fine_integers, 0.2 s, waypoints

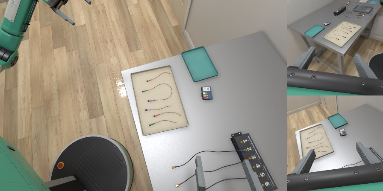R 490 -397 260, 70 49 -52, 59 -81 4, 98. L 619 286 239, 9 -91 -41, -96 3 -27, 92. Camera 401 -262 685, 23 27 -93, 65 -76 -6
49046,-39689,26044,-23932,-8062,-13634,9800,61938,28609,23913,14121,-17247,11968,9195

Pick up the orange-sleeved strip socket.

49492,-38980,25594,-23340,-10071,-12975,9500,62246,25854,23804,13126,-18912,11174,8595
